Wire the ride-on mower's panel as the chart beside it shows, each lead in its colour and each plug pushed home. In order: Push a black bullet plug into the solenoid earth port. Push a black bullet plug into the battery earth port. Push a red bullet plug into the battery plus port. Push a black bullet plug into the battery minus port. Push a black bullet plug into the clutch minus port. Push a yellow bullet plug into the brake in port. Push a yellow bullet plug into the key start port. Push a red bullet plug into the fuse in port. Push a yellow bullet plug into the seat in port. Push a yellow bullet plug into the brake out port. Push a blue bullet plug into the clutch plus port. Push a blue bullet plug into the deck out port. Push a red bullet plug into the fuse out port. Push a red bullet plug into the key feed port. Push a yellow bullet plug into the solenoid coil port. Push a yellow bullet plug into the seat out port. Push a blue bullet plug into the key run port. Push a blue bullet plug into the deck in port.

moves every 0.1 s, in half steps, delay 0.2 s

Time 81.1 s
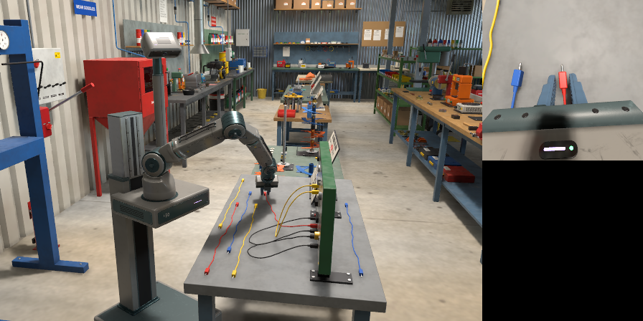C516 R531694760496582557600499507022e491586678

hold
hold
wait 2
R501474498500502500500
R502442494500508500500
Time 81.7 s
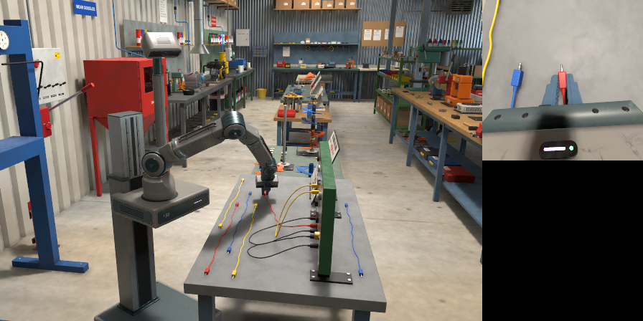C516 R531694760497582557600499507012e491586677

R509416482500524500500e454428495
R516408469500540500500e439414494
R523414457500550500500e435416493
R526426452502552501500e436426499
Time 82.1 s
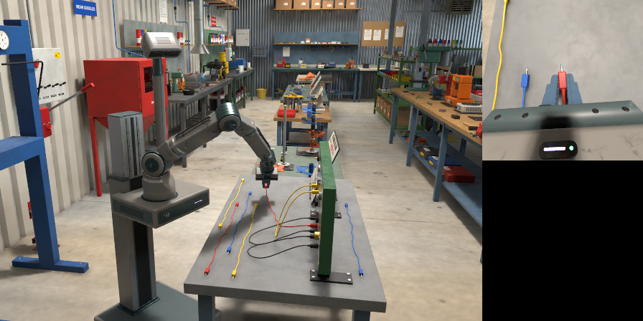C516 R533678756506582557600499490012e482573676

R532438449502554501500e440436507
R535444444500554500500
R537448438498554499500
R540454435498554499500
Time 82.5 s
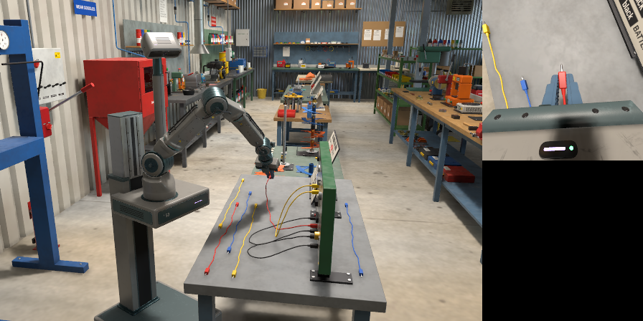C516 R539664745528582551588500453012e469559677

R541458433500554500500
R542462429500554500500
R544464425500554500500
R544464425499554502500
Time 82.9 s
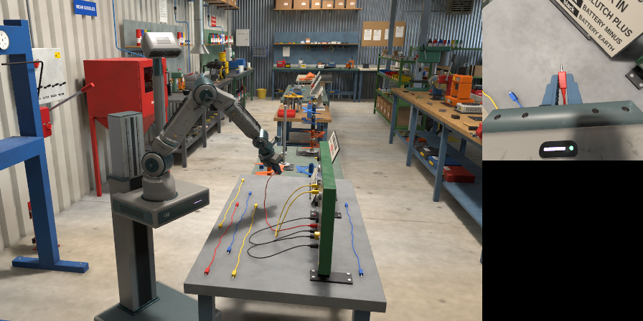C516 R548655731545582536562500422012e459550684

R544464425497554500500
R545464424498554499500
R545466424498554499500
R547468425499554502500
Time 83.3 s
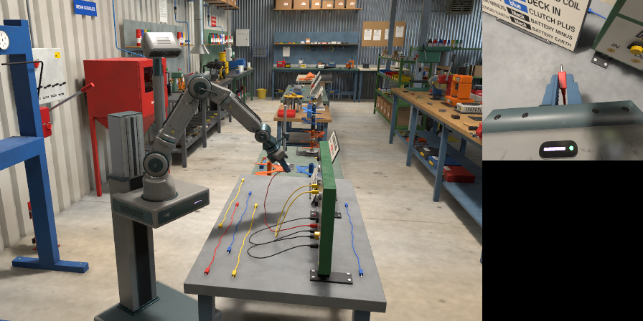C516 R558647715556582516527500404012e454547696

R555468431497552500500
R563470437498546499500
R558482456498528499500
R547494478498512499500
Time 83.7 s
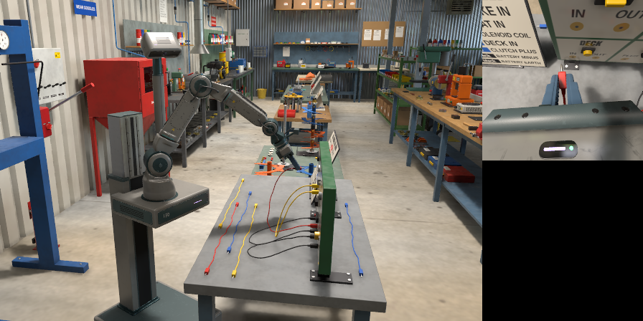C516 R571639699557582493487500401012e458551709

R527500491
hold
R500500500500500500500
hold
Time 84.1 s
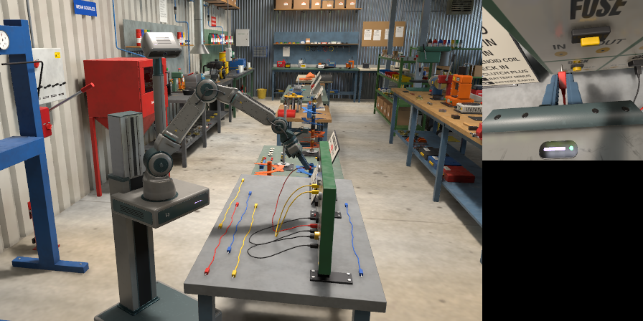C516 R576639697558581491484500401012e462555710

hold
R508500499500500497500
R518500496
R521500496500500497500
R520500497
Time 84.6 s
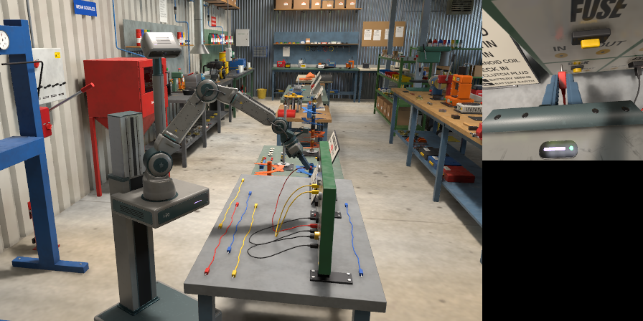C516 R577639697558581491484500401012e463555711

R517500498
R517500498
R520502497
R521502499
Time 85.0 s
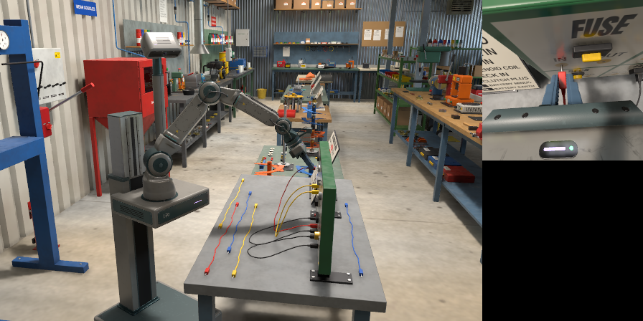C516 R581639696559580490484500401012e466557710

R520502497
R522502497
R521502499
hold
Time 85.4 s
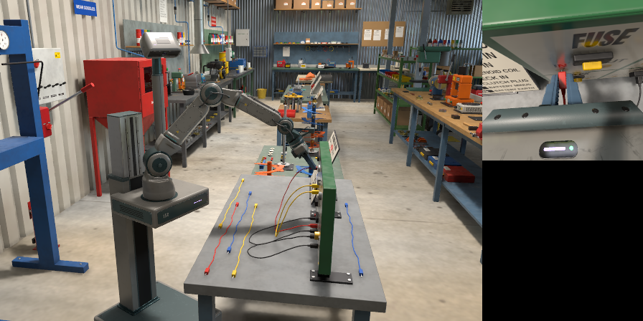C516 R583638696558581490484500401012e468559710

R504502501
R498502503
R496502502
R496502502
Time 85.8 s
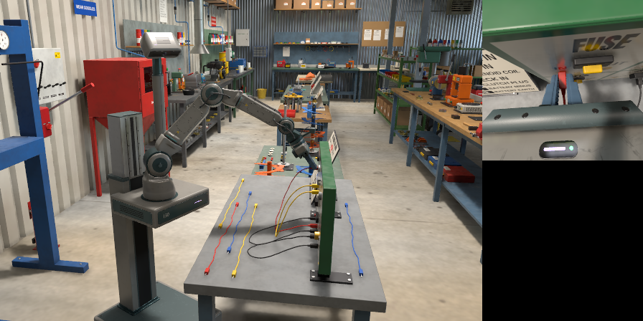C516 R583639696559580490484500401012e468559710

hold
hold
R496502502500500500510
hold
hold
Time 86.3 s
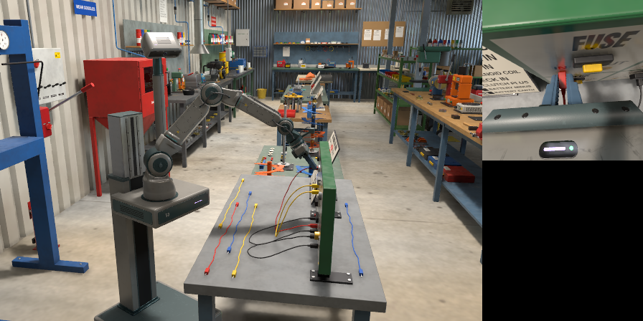C516 R583639696560580490484500401022e467558710

hold
R490490500
R470472503
R447462487500506503500e451466508
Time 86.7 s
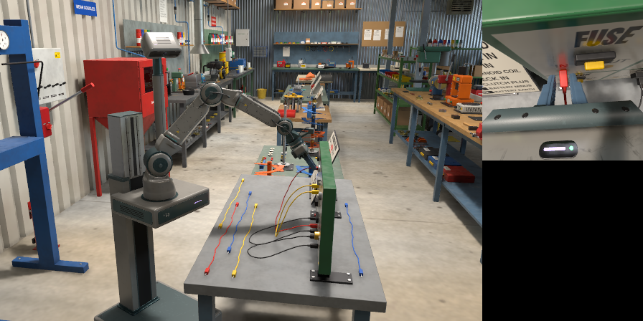C516 R582638696560580490484500401022e466558710

R425462456500516503500
R418474425500526500500
R418486403500534500500
R421500392500538503500
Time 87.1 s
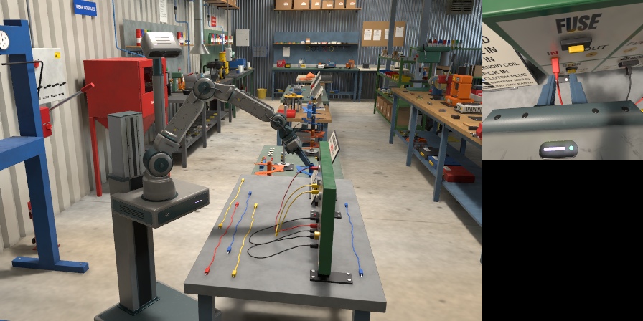C516 R568631688558580484474500403022e454549711

R426510389500538503500
R429514388499536502500
R429518386499536502500
R430524387499538502500
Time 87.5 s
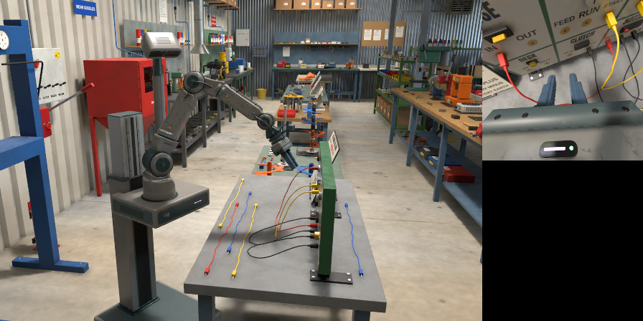C516 R554632667552581472452501412022e448546709

R432526388500538500500e513506500
R432528391500536500500
R431532390499534502500
R432534388499536502500
